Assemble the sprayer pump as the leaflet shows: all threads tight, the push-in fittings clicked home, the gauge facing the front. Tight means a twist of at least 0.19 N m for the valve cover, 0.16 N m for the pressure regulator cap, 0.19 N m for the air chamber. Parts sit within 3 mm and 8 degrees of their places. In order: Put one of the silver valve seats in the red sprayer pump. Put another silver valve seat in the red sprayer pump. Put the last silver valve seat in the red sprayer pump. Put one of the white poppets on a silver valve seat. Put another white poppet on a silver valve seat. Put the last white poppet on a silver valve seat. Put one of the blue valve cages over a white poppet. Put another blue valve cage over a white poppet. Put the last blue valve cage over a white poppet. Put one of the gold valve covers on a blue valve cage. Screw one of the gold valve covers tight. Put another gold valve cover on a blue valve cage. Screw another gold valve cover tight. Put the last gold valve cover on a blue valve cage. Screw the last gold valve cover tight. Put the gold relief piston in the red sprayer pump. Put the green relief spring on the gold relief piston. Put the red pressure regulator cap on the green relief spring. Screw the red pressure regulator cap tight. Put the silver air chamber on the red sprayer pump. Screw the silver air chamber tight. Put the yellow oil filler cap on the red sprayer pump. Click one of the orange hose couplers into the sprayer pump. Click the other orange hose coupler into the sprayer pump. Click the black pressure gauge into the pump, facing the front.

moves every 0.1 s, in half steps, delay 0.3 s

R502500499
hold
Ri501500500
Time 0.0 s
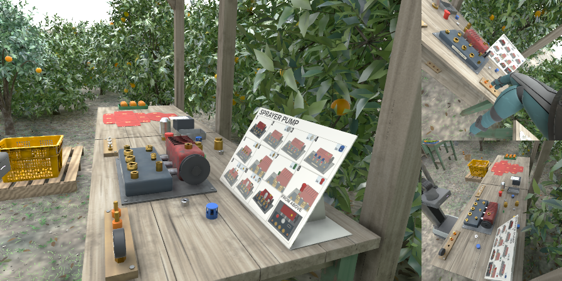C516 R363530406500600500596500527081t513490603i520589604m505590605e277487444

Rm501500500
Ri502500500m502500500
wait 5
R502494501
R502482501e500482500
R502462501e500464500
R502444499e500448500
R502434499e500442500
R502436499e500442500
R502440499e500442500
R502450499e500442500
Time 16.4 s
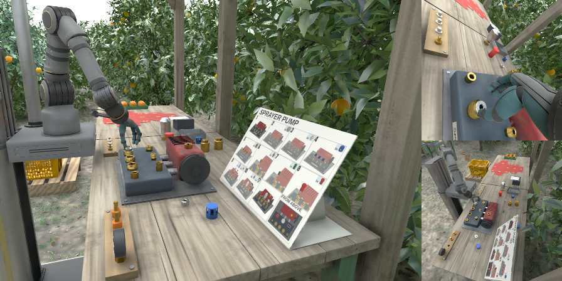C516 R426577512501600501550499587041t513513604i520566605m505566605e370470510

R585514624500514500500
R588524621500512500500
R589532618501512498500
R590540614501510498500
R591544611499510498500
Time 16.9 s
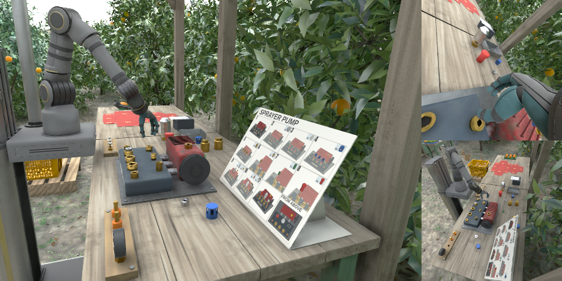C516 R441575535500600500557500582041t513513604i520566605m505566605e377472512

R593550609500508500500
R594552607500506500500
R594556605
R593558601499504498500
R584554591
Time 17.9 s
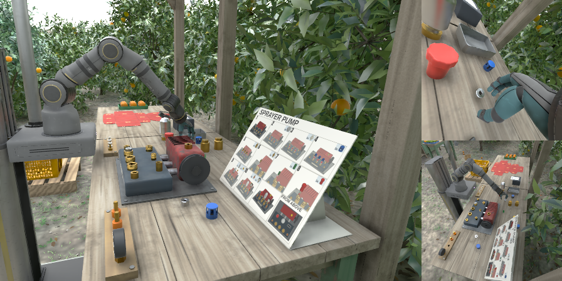C516 R475593576500600500563500577041t513513604i520566605m505566605e408496531

hold
hold
R495514504
R490526509
R487534512501500502500
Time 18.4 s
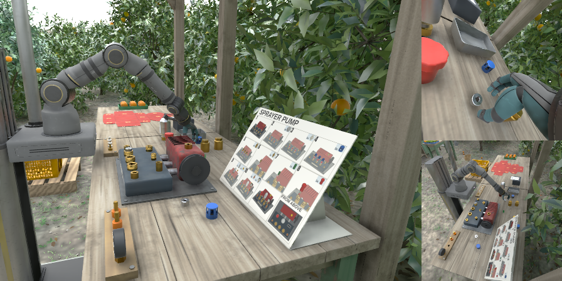C516 R477595579500600500564500577041t513513604i520566605m505566605e409498532

R488530510
R491522507
hold
hold
hold
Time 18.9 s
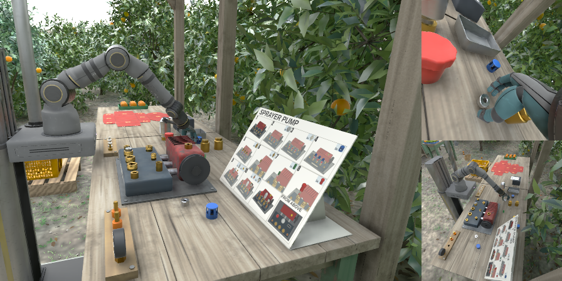C516 R475600580500600500564500577041t513513604i520566605m505566605e410500531

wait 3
R499500498
hold
hold
Rt500503500i500497500m500497500
Rt500506500i500495500m500495500
Ri500495500m500495500
Rt500505500i500495500m500495500
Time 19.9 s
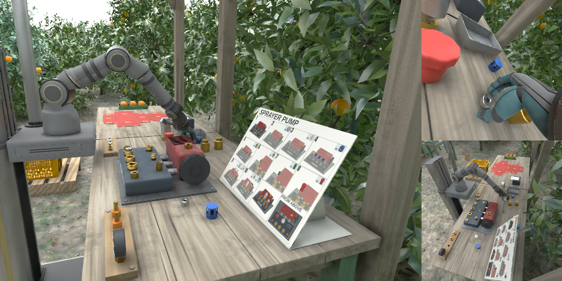C516 R475601581500600500564500577039t513514604i520565605m505565605e411501531

Rt500504500i500495500m500495500
Rt500504500i500495500m500495500
Rt500504500i500495500m500495500
Rt500504500i500495500m500495500
Rt500504500i500495500m500495500
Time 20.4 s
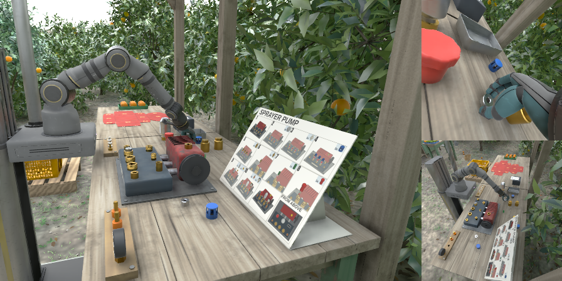C516 R475601581500600500564500577026t513520605i520558605m505558605e411501531

Rt500502499i500499499m500499499
Rt500508498i499497499m500498499
Rt501513496i499495498m500496497
R499494498t501510498i499496499m500496499
R498466499i499495499
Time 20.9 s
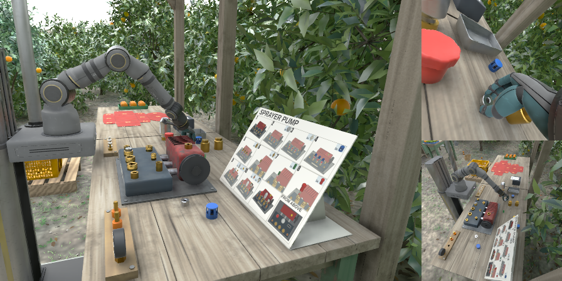C516 R475601581500600500564500577021t513521604i520555605m505555605e411501531

R494434500
R479400500500502500500m500495498
R460380499
R436374495500498500500e408404505
R415382493500492500500t501511497i499494498
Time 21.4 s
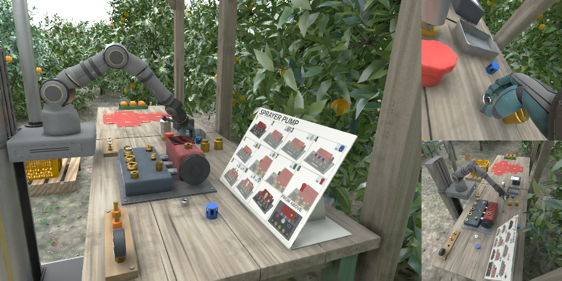C516 R474593581500600500564500577020t513523604i520555605m506555605e407495532

R394404484500484500500t501513496i499493498m499495498
R386432478500478500500m499494498
R411460479500480500500
R447482488
hold
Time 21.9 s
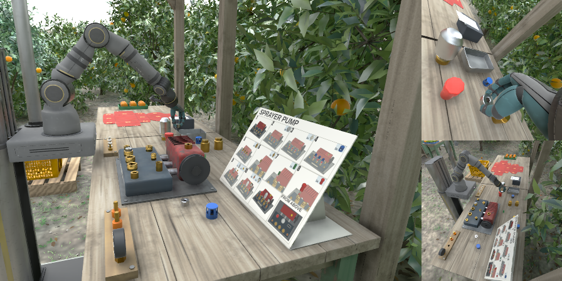C516 R458572579501600500559499581019t513523604i520555605m505554605e388477530

Rt501511497m500496498
Rt500509498i499495499m500497499
hold
hold
B497495500
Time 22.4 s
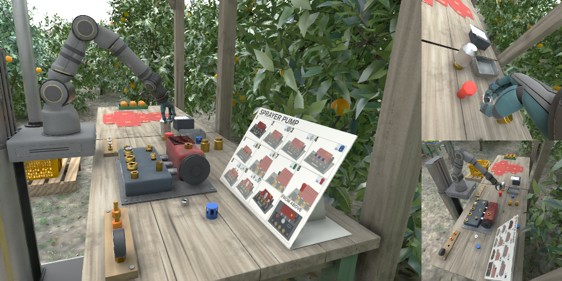C516 R451570577501600500554499584019t513523604i520555605m505554605e383474527

B492487500
R500498494 B487477500
B482469500
B477461500
B473454500
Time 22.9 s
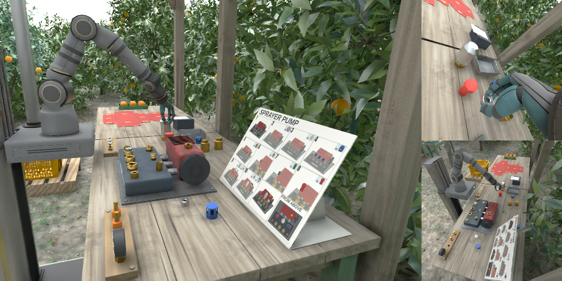C516 R450570572501600500554500584020t513523604i520555606m505554605e382474522

B470449500
B468445500
B466443500
B466442500
B467443501
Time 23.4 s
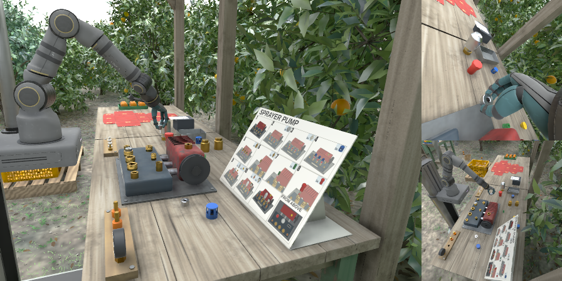C516 R445570542501600500554500584020t513523604i520555606m505554605e377474493

B468445501
B470449500
B473454500
B477461500
B482469500
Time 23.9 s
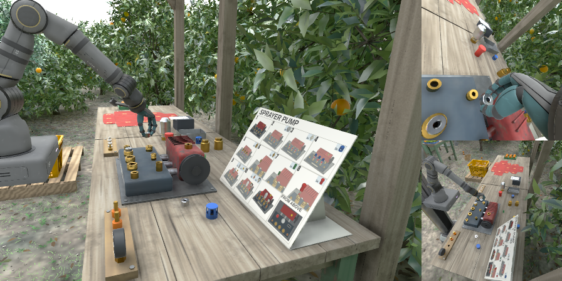C516 R439570508501600500554499584020t513523604i520555606m505554605e371474458

B487478500
B492487500
R501500504498500501500
hold
hold
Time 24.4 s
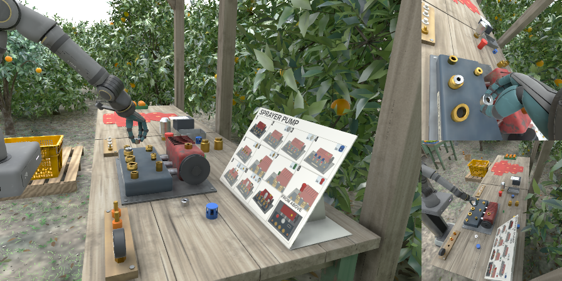C516 R435569490501600500554499584020t513523604i520555606m505554605e368474441

hold
hold
R493514496500486500500
R483528492500476500500
R473542487501482502500
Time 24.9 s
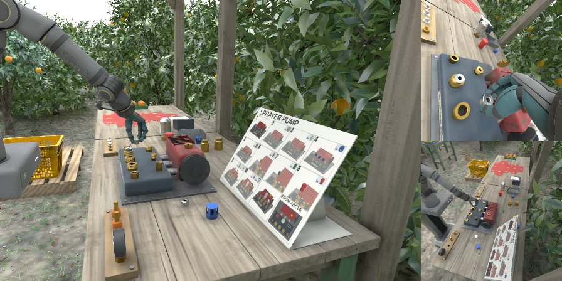C516 R435570491500600500554500584020t513523604i520555606m505554605e368474441

R467546484502498501500
R471536487
R483520490500506500500
hold
hold
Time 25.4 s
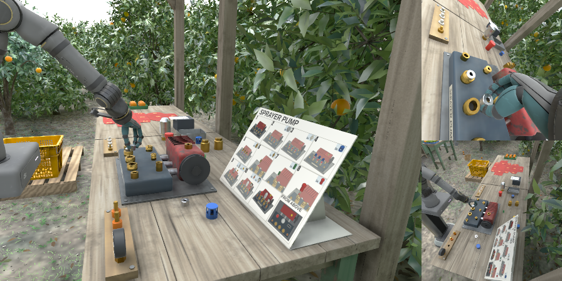C516 R430577489500600500548500588020t512523604i520555606m505554605e371476439

hold
hold
R500510500
R500522500
R500532500
R500534500
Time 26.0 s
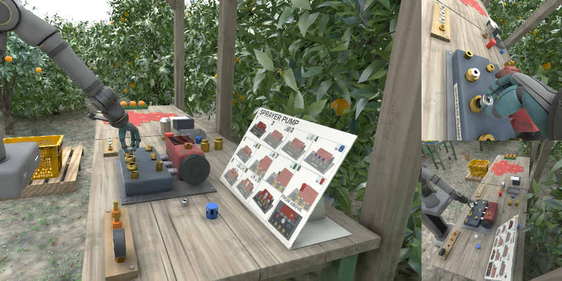C516 R430578488500600500549500587020t512523604i520555606m505554605e371476438

R500524500
hold
Ri500494498
Rt501511497i499493498m500496499
Rt501512497m500495499
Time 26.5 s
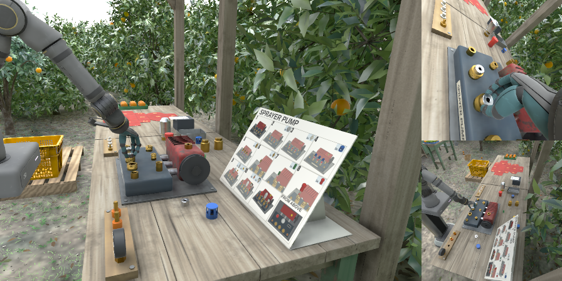C516 R430583488500600500549500587019t512523604i520555605m505554605e375478437

Rt501513497i499493498
Rt501510497i499495498m500496499
R499502498t500503500i500498500m500499500
R499500498t500499500i500501500m500501500
R499500498500500500500t500499500
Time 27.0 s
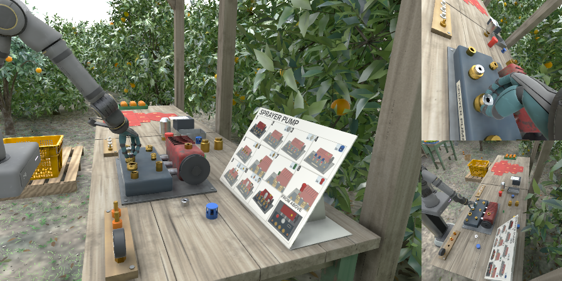C516 R430583489501600500549499587019t512523604i520555605m505554604e375478437

Rt500499500i500502500m500502500
Rt500498500i500503500m500503500
R503496495t500494500i500507500m500507501
R510478485t500492500i500511500m500512501
R522456467500502500500i500509500m500512501
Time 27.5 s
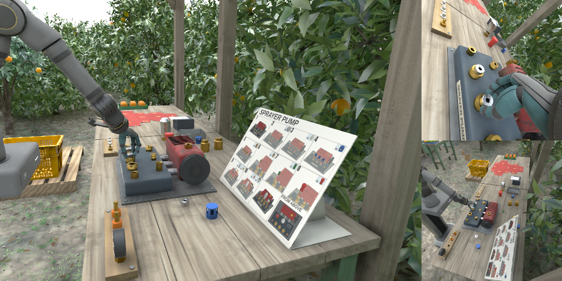C516 R430583488501600500549499587023t512520605i520557605m505556604e375478437

R541446439500506500500i500504500m500506500
R559448413500512500500m500501500
R576460392501520502500
R586470385501526502500t501500500
R594486382500532500500
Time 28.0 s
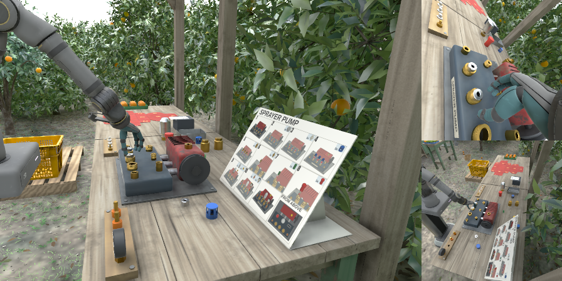C516 R435576481501600500551499586042t512513605i520566605m505567605e371475436

R599502387500536500500
R603520394498538501500
R607536401498538501500
R608552410498536501500
R607564416499534498500
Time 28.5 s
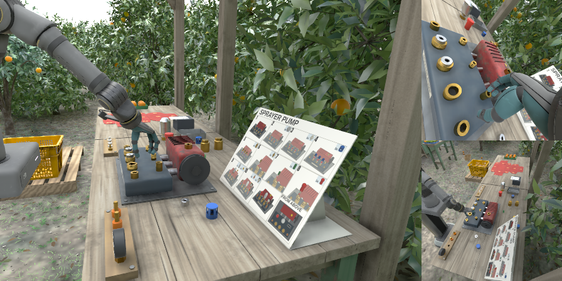C516 R453573458500600501568499573041t513512605i520566605m505566605e376479432

R608574424499530498500
R606580433499528498500
R595578444499520498500
R579572457499514498500
R553550473
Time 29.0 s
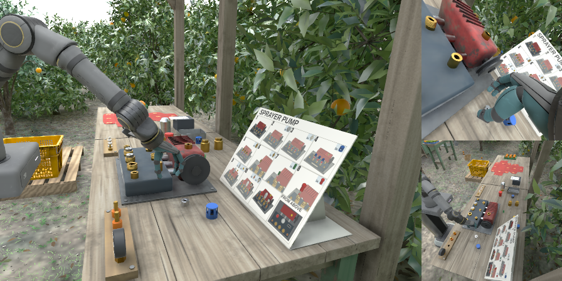C516 R475585442499600500583500556041t513513605i520566605m505566605e391493429

hold
hold
R504502499
hold
hold
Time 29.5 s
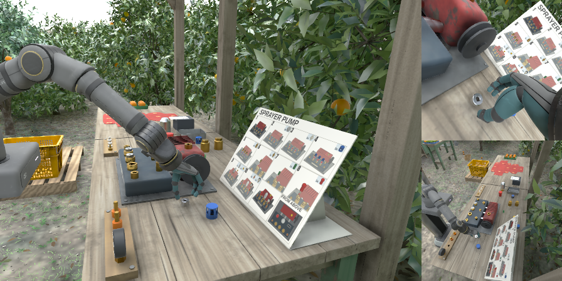C516 R485595436500600500586500551041t513513605i520566605m505566605e399506428

R498514509
R494528516
R493534519
R492532517
hold
hold
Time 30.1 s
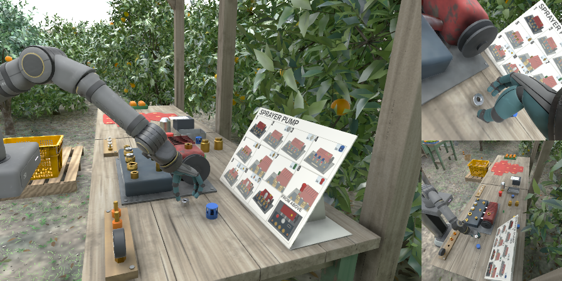C516 R485598437500600500586500551041t513513605i520566605m505566605e399507428

R498504501
hold
hold
hold
hold
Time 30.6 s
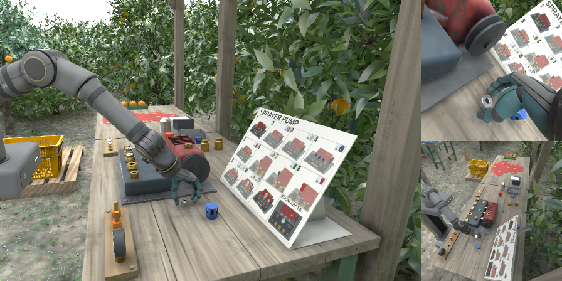C516 R484601439500600500586500551041t513513605i520566605m505566605e400508427

hold
R501500502
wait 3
Rt500503500i500497500m500497500
Rt500505500i500495500m500495500
Ri500495500
Rt500505500i500495500m500495500
Rt500504500i500495500m500495500
Rt500504500i500495500m500495500
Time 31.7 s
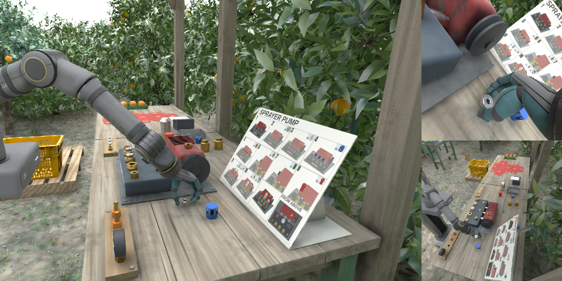C516 R484601439500600500586500551034t513516605i520562605m505562605e400508428

Rt500504500i500495500m500495500
Rt500505500i500495500m500495500
Rt500505500i500495500m500495500
Rt499500500i500499500m500495500
Rt500505498i499498499m500498499
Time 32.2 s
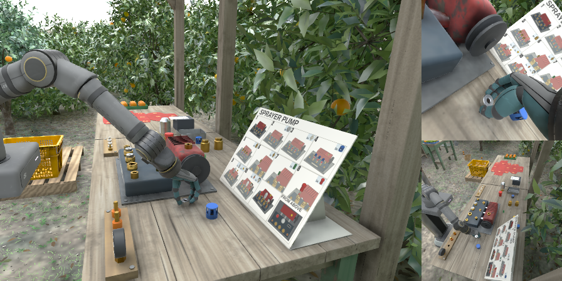C516 R484601439500600500586500551022t513521605i520556605m505556605e400508428

Rt501511497i499496498m500497498
R498494501t501516495i499494498m500496497
R492472502m500495497
R483444507t501514496i499493498m500494497
R463418515500492500500t501512497e464428514
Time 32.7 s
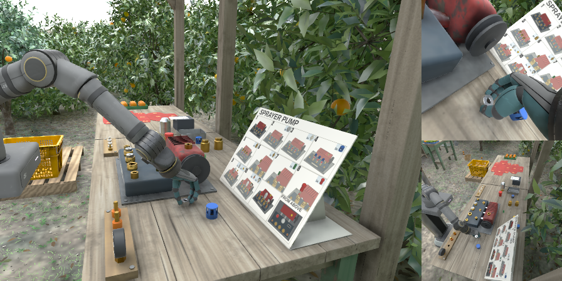C516 R484601439500600500586500551019t513523604i520554605m505554605e400508428

R441406525501482502500
R421404537501472502500
R407410547501464502500
R398424558501460502500
R392440566500456500500
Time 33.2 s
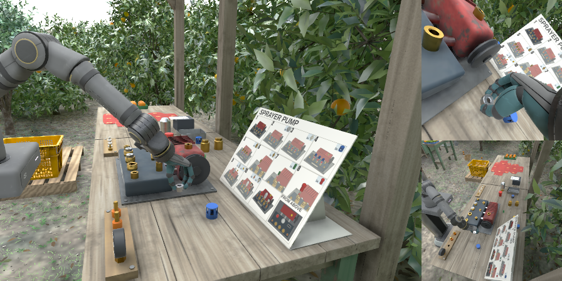C516 R476587443500600500582500557019t513523604i520554605m505554604e392495429

R390458574501456502500
R388472581499458502500
R389488585499460502500
R391500587501464502500
R405514576501474502500
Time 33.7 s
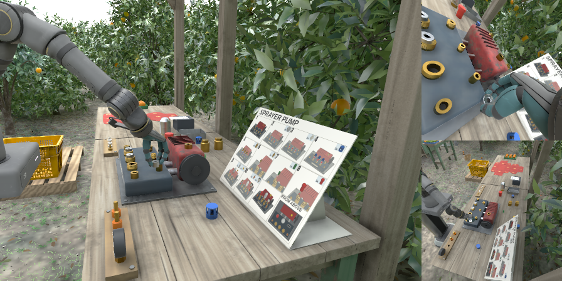C516 R455575456500600500563500577019t513523604i520554605m505554604e379481431

R420520564
R449518541
R473510522
R490504509
hold
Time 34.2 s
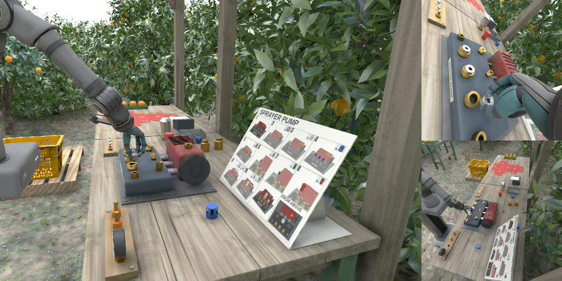C516 R437577471500600500550501587019t513523604i520554605m505554604e372476433

hold
hold
R501512498
R501524498499500498500
R501532498
R502532499
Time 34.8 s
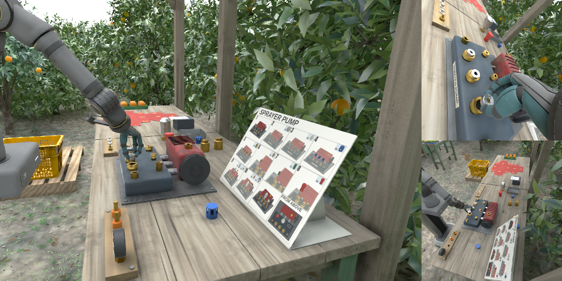C516 R436578471499600500549501587019t513523604i520554605m505554604e372476433

R500524500
hold
hold
Rt501513496m500495499
hold
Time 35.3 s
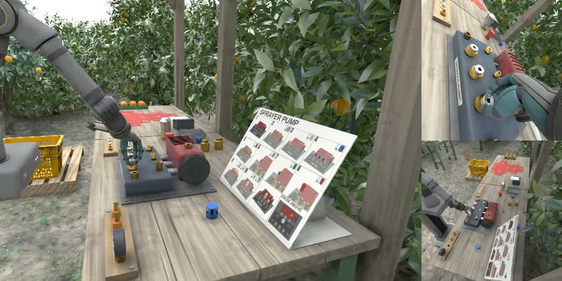C516 R436583471500600500549500587019t513523604i520554605m505554604e375478432

hold
R501502498500500500500t500507499i499497500m500497500
R501500498t500500501i500499500m500499500
Rt500499500i500501500m500501500
Rt500499500i500502500m500502500
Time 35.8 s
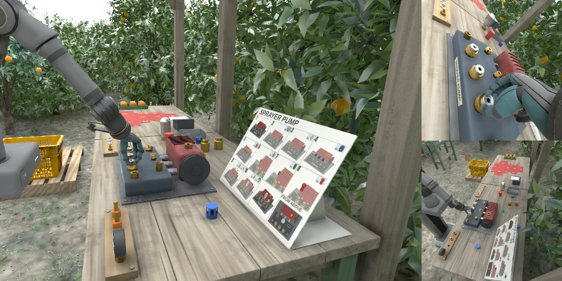C516 R436583471501600500549500587019t513523604i520554605m505554604e375478432

Rt500499499i500503500m500503500
R499496502t500498499i500504500m500504500
R493478512t500493500i500510500m500510501
R483456530
R468440557i500506500
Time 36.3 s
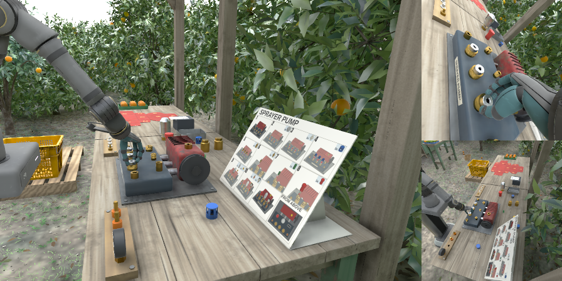C516 R436583471501600500549500587024t513520604i520557605m505556604e375478432

R452438582t500498500
R442448604
R437458615500502500500
R434468620
R433478623
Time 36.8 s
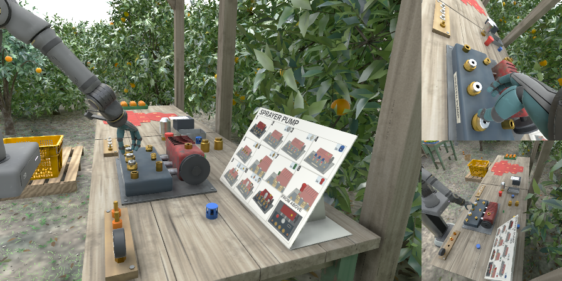C516 R430573483501600499549500587039t513514604i520565605m505565605e366473437

R433488625
R434496627
R436504628502498501500
R436512628502496501500
R436520628502494499500
